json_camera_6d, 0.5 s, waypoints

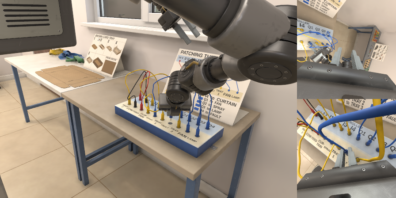R 90 54 810, -2 44 90, 100 1 2, 11. L 146 -209 697, 62 78 7, 55 -37 -75, 30. Base. Camera 1208, 1 -92 -40
{"right": {"position": [0.090, 0.054, 0.810], "rotation": [0.004, -0.898, 0.441, 1.000, 0.012, 0.015], "gripper": 0.011}, "left": {"position": [0.146, -0.209, 0.697], "rotation": [0.563, -0.501, 0.658, 0.552, -0.366, -0.750], "gripper": 0.030}, "base": [0.000, 0.000, 0.000]}

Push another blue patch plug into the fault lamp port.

{"right": {"position": [0.089, 0.072, 0.818], "rotation": [0.004, -0.898, 0.440, 1.000, 0.012, 0.015], "gripper": 0.000}, "left": {"position": [0.146, -0.209, 0.697], "rotation": [0.563, -0.500, 0.658, 0.552, -0.366, -0.750], "gripper": 0.030}, "base": [0.000, 0.000, 0.000]}
